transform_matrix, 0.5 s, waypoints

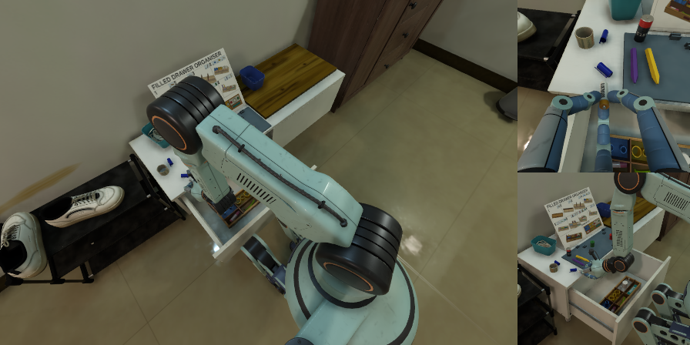R 509 127 282, 78 9 -62, -22 -89 -40, 10, tips 0 -13 146, 12 8 146, -10 6 145. Base. Camera 71 167 1048, 34 -32 -89, -68 -73 0
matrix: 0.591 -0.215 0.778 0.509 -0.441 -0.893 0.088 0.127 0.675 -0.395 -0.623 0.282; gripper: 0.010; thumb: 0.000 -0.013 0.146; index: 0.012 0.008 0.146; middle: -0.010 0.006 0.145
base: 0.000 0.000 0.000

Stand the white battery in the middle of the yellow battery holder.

matrix: 0.890 -0.115 0.442 0.448 -0.199 -0.969 0.149 0.034 0.411 -0.221 -0.885 0.285; gripper: 0.000; thumb: 0.000 -0.007 0.143; index: 0.002 0.000 0.141; middle: -0.003 0.003 0.142
